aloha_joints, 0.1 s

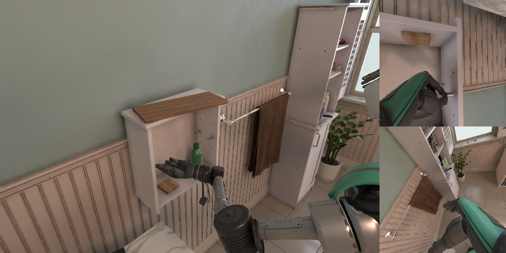R joints 88 142 -41 127 112 -78 105, 246 -490 427, 74 36 -57, 11 -90 -42, 96, tips 15 -12 123, 21 106 124, 4 106 125, -13 107 122, -28 104 102. L joints 63 32 -82 76 -30 -81 -38, 659 284 171, 42 72 55, -81 3 58, 0, tips 15 -42 123, 16 -55 127, 7 -44 68, -10 -41 61, -21 -40 55. Torso joints 325. Camera 43 686 704, 66 -60 -45, -68 -73 -2
[1.106, 0.555, -1.433, 1.334, -0.524, -1.414, -0.670, 0.00, 0.015, -0.042, 0.123, 0.016, -0.055, 0.127, 0.007, -0.044, 0.068, -0.010, -0.041, 0.061, -0.021, -0.040, 0.055, 1.531, 2.478, -0.720, 2.224, 1.946, -1.364, 1.839, 1.00, 0.015, -0.012, 0.123, 0.021, 0.106, 0.124, 0.004, 0.106, 0.125, -0.013, 0.107, 0.122, -0.028, 0.104, 0.102, 0.325]

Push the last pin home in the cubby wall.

[1.105, 0.595, -1.422, 1.326, -0.514, -1.409, -0.658, 0.01, 0.015, -0.050, 0.120, 0.019, -0.041, 0.122, 0.007, -0.044, 0.067, -0.010, -0.042, 0.060, -0.021, -0.040, 0.054, 1.531, 2.478, -0.720, 2.224, 1.946, -1.364, 1.839, 1.00, 0.015, -0.012, 0.123, 0.021, 0.106, 0.124, 0.004, 0.106, 0.125, -0.013, 0.107, 0.122, -0.028, 0.104, 0.102, 0.325]
